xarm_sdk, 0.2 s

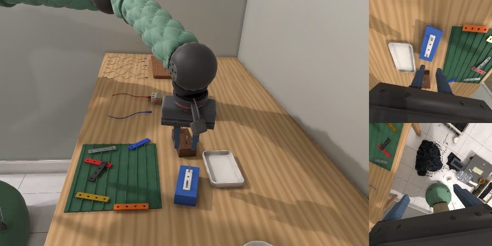R 641 17 268, 0 0 -100, 0 -100 0, 110. L 1014 345 119, -15 19 -97, -77 -63 0, 28. Camera 1376 -110 498, -55 68 -49, 75 66 8
right.set_servo_cartesian([641.5, 17.1, 267.8, 179.9, 0.1, 0.0])
right.set_gripper_position(850)
left.set_servo_cartesian([1013.9, 344.8, 118.7, 179.9, 14.0, -50.6])
left.set_gripper_position(220)

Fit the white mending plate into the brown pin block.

right.set_servo_cartesian([641.7, 17.2, 267.6, 179.9, 0.1, 0.0])
left.set_servo_cartesian([1036.0, 338.0, 89.1, 180.1, 15.1, -54.1])
left.set_gripper_position(223)
